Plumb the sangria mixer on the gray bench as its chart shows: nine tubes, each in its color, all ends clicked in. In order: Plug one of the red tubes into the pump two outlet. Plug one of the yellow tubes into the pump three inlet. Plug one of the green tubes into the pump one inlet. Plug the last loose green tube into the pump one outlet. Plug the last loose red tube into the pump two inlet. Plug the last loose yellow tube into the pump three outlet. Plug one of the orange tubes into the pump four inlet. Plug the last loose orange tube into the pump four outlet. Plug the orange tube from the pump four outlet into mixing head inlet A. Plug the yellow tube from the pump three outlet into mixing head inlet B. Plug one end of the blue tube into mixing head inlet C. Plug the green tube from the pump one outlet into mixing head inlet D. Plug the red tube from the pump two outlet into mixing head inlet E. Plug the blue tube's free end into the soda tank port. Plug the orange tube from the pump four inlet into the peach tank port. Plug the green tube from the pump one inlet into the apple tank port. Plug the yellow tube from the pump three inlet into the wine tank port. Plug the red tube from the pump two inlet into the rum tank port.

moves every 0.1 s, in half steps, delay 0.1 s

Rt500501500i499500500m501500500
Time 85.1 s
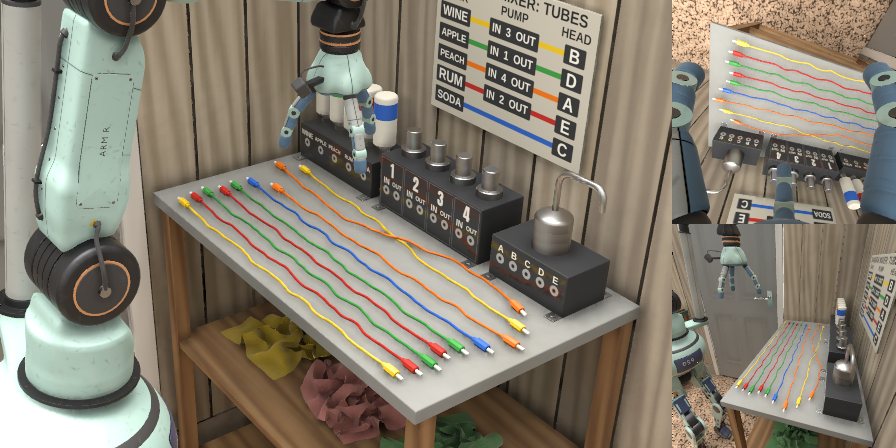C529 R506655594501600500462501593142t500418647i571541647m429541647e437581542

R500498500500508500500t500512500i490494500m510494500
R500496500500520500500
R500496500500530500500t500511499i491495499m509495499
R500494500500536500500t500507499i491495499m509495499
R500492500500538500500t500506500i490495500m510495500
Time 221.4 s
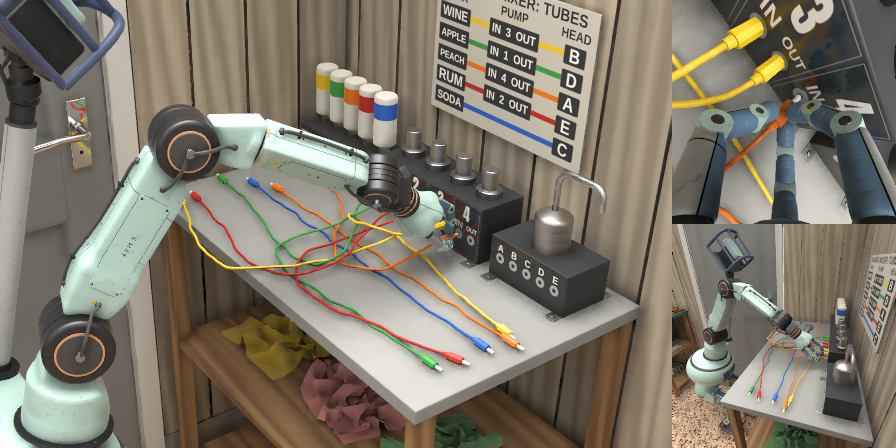C529 R558733664556569546580468450010t500486646i510505645m488509647e444662610

R504500507480500486500
R505500505500500498500
R506500501520500514500i499500499m505495497
R509500496530500522500
R510500498532500523500t500505498i498499499m506495497
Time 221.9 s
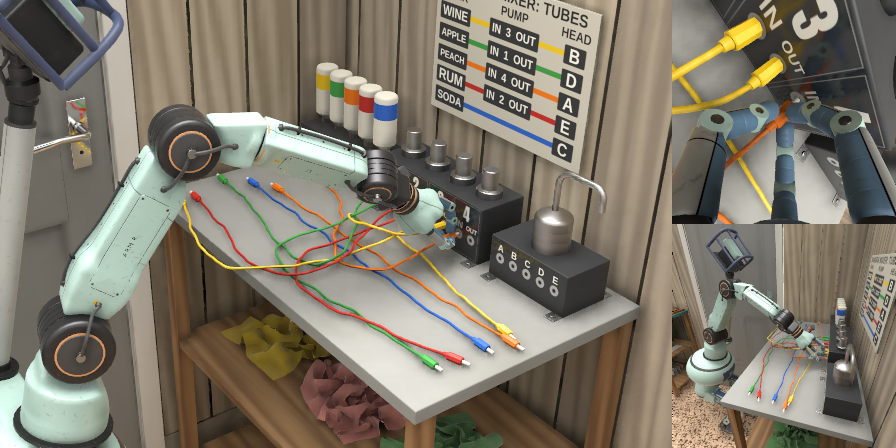C529 R559733664556569546580467450010t500486646i509505644m488508647e444662611

R510498500534500521500t500506497i498499499m507494496
R510498500529500518500t500507496i497498498m508494495
R505500503507500504500t500508496i496498498m509493495
R501500506485498487500t500509496i496498498m510492495
R500500508478498483500
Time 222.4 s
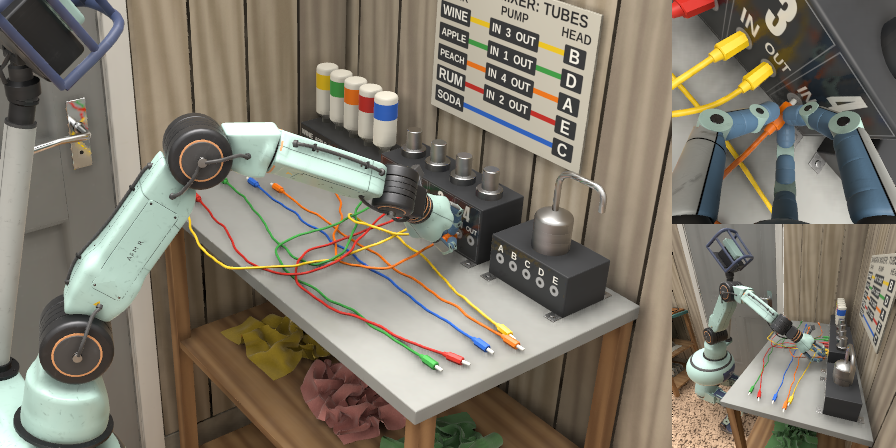C529 R560733664548567557583486446007t500487645i506504643m488509646e449665610

R502500508483500488500
R503500503490502494500t500508496m511492494
R500500502497500497500
hold
hold
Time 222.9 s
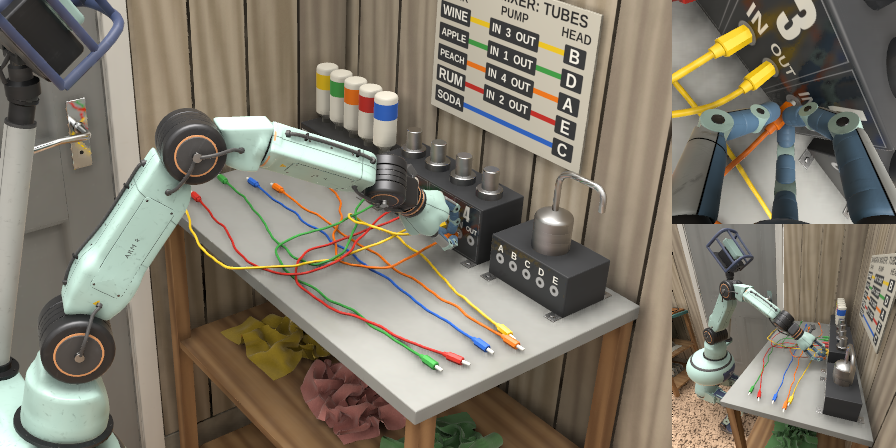C529 R560732665554568550581473449007t500487645i506504643m488509647e447663611

R500500500t500506497i499498499m508494495
R498500499t500502499i500499500m503498499
R495500497498502500500t500499500i501501500m499500500
R493500496496502499500t500497500i503502500m497501500
R488500493493502496500i502502500
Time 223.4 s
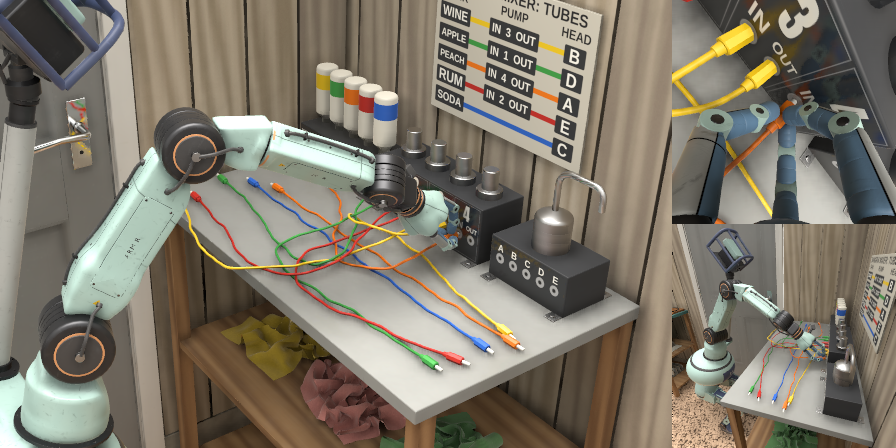C529 R560733665554568549581473448008t500487646i506504643m488511647e446663611

R483500490492504492500
R483500490490504492500
R484500491490504494500t500499501i504502502m499499500
Rt500498501i506503503m499499500
Ri506503503m499499500
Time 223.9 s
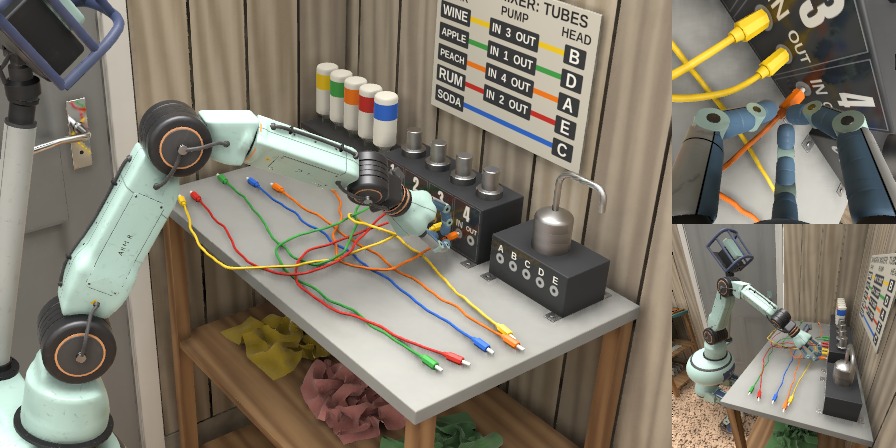C529 R556733662560568542578464448014t500484646i510506643m485510647e441660610

Ri505502502m499499500
R500500498
R500500498500500498500t500499500
R500500500
Ri501500501
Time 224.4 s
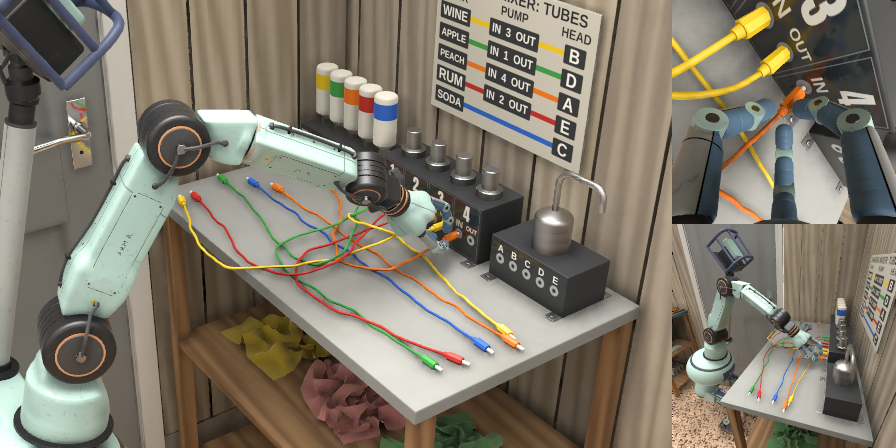C529 R556733662560568542577463448019t500482646i515509646m484509647e440660610

Rt500504501i497498501m505497500
hold
R498500499t500505500i495497500
Rt500506500i495497500m505497500
Rt500506500i495497500m505497500
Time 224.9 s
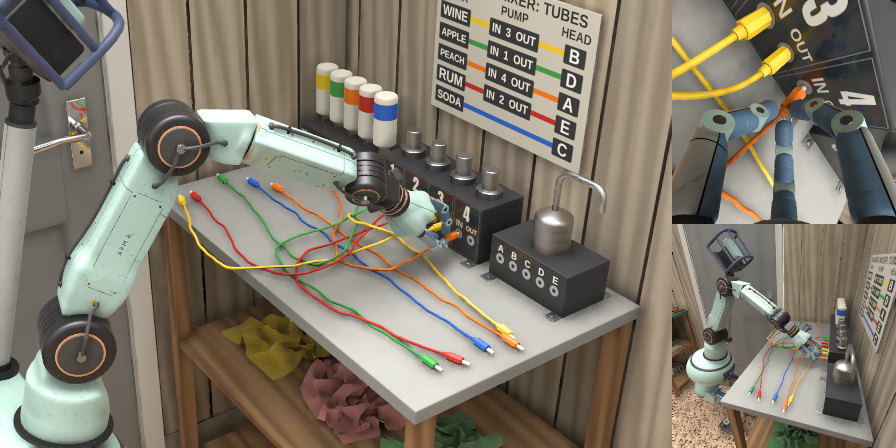C529 R556733662560568542577463448011t500486647i512507647m489507647e440659610

Rt500506500i495497500m505497500
Rt500506499i495497499m505497499
Rt500506499i494497499m506497499
Rt500506499i494497499m506496499
Rt500506499m506496499
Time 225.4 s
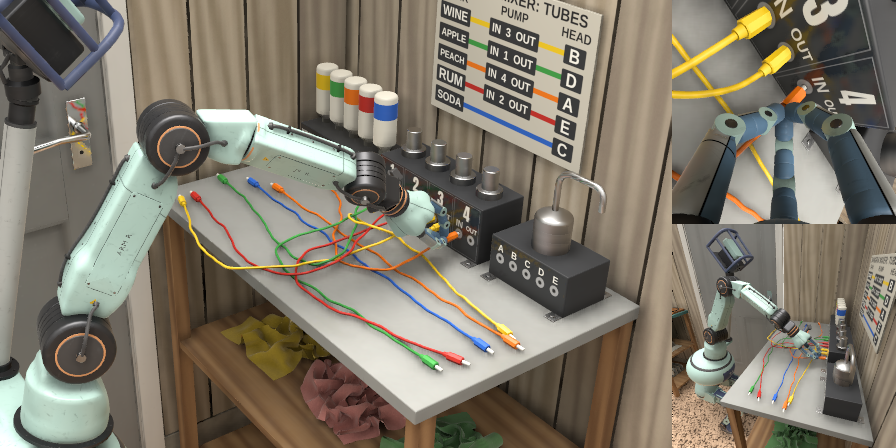C529 R556733662560568542577463448000t500493648i507504648m493504648e440659610

R502500501t500507499i493496498m502499498
Rt500509495i489493493m512494493
Rt500509495i488492493m513493493
R502500501503500503500t500509495
R502500501507500504500
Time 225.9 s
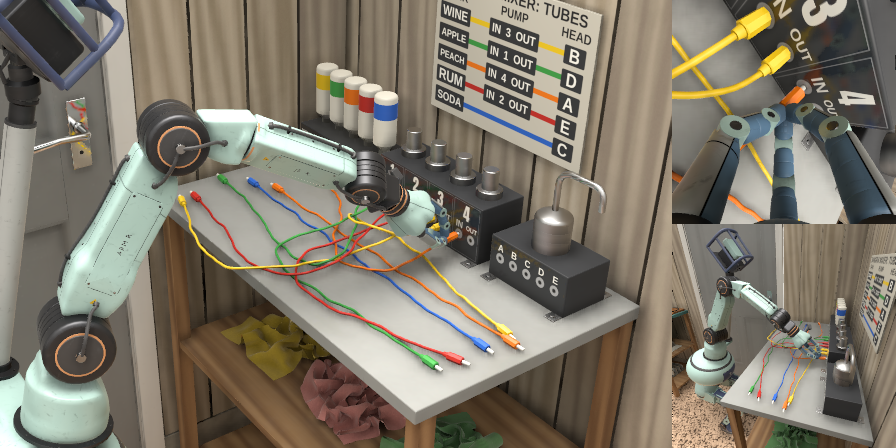C529 R556732662560568542577464448000t500495648i506505649m494503649e440659610

R507500503507500504500
R510498506507500504500t500510495i488492493m514492492
R514496509505500503500t500511494i487491492m515492491
R520498514500500500500t500513494i486491491m516491490
R518500514490500494500t500514493i485490490m518490489
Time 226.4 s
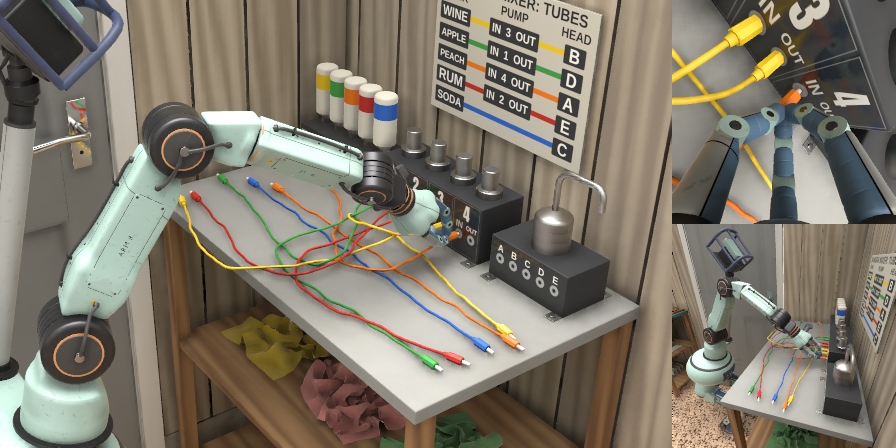C529 R557732662557569545579470447000t500493649i505504648m492503650e442661610

R516500517482500486500
R517502521479500482500t500511495i490494494m514494492
R519502520482500484500
R520504516499500494500
R519506510513500505500
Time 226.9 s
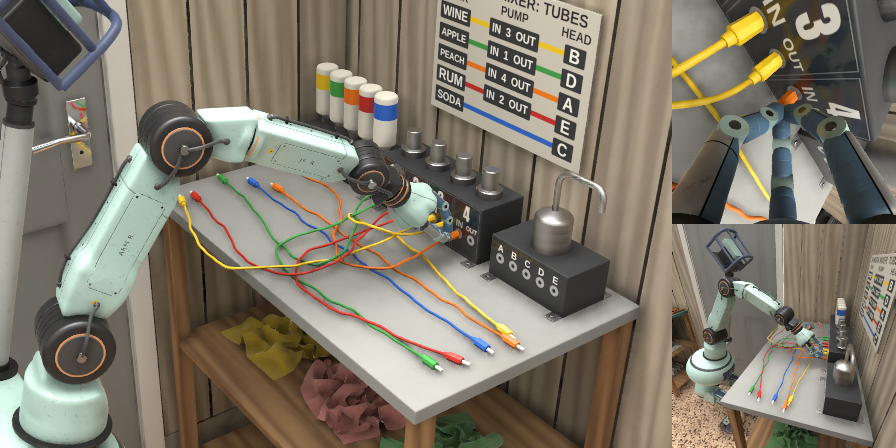C529 R558731664563569535576455453000t500493649i505503648m491502650e442661612

R508502500516500509500
R501502498512500506500
R498502499
Rt500510495m515493492
Rt500511494i488492492m516492491
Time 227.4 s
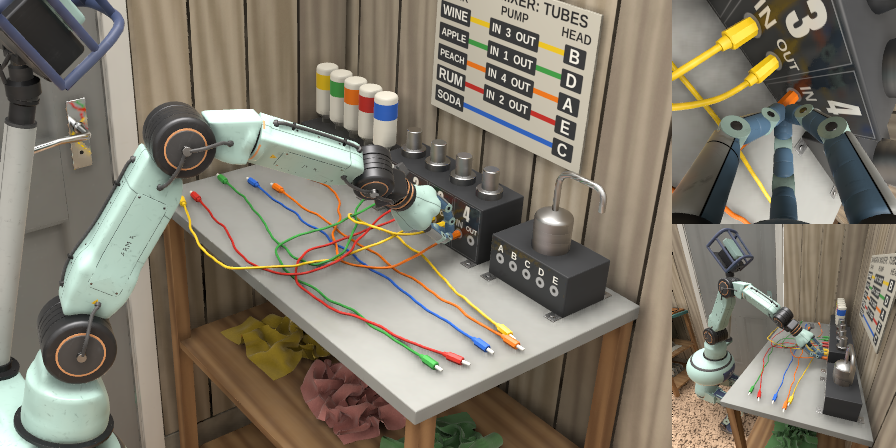C529 R558731664560569542578463449000t500494649i505505648m492504650e442661611

Rt500512494i487491492m517491490
R500500500i487491491
Rt500505496i493494494m511495493
R498498499t500493498i505501497m499501496
R493494496t500484499i513505498m490506497
R488490493t500486499i513506499m489507498
R485486489
R482482486
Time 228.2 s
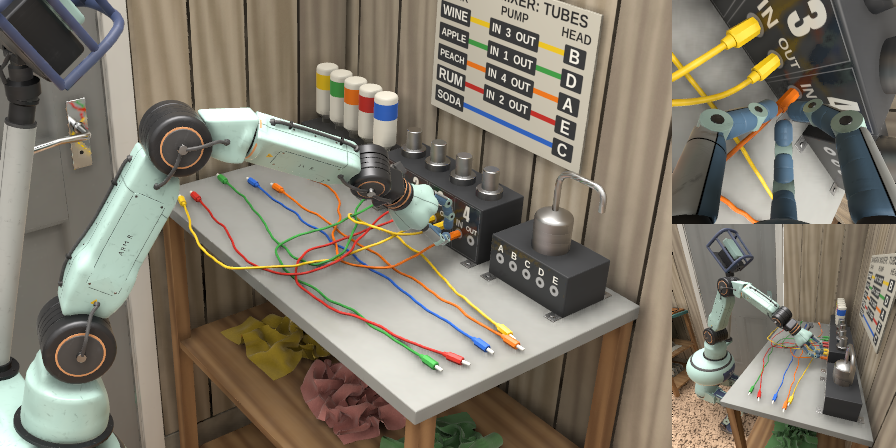C529 R557730663560568542578463449016t500482647i513508646m487507646e441660610

R483480488500492500500t500499500
R484480493500484500500
R482476502500476500500
R473472508500470500500
R465470518502464500500
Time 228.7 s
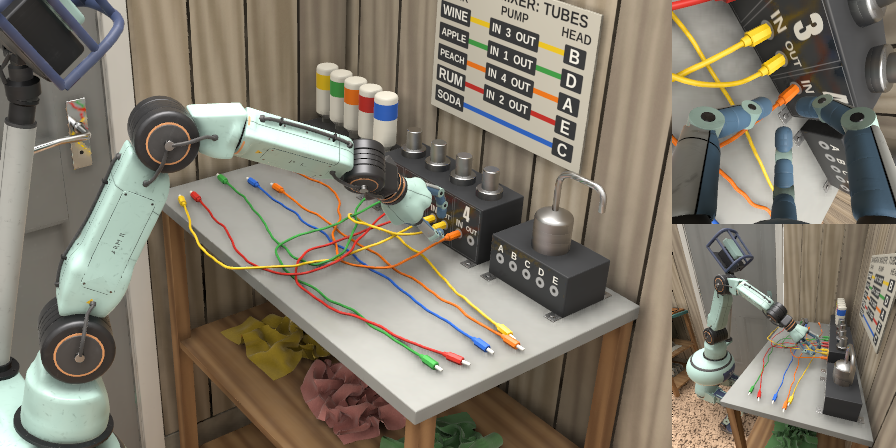C529 R552724661555568548583463457026t500479647i519511646m482510646e437657608

R458470530502464500500
R450472540500464500500
R442474550500462500500
R438478560500462502500
R434484569500462502500
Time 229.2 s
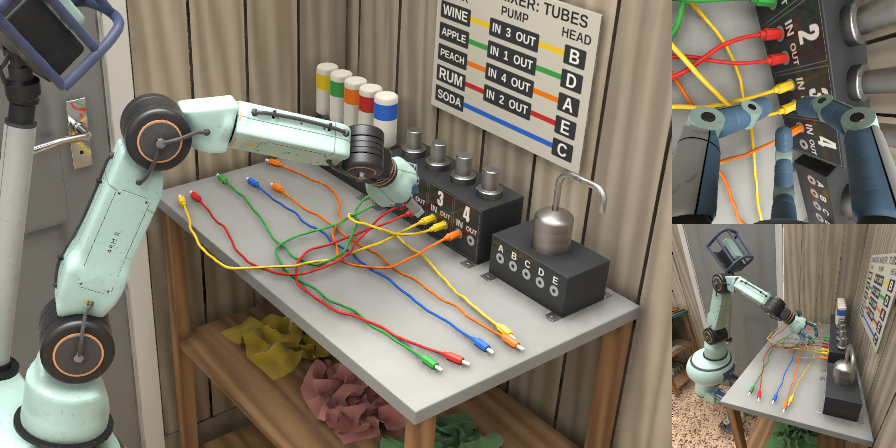C529 R539716670537568563592463487026t500479647i519511646m481510646e434656607

R431490574500464500500
R429492576500464500500
R429496574500464502500
R431504574500464502500
R431508574502464500500
